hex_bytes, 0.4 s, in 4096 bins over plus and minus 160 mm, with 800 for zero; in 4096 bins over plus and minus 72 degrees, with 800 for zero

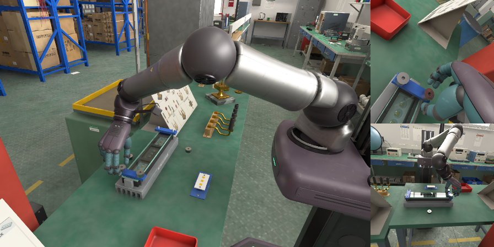R -180 460 532, 0 100 0, -32 0 -95, 38, tips 15 20 125, 24 73 126, 7 73 125, -10 41 66, -21 39 59. Base. Camera 1376, 2 49 87, 100 -4 0

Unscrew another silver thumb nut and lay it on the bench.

7FC7FF8128067FECD69A1800800800800800800800800800800800800800800800800800800
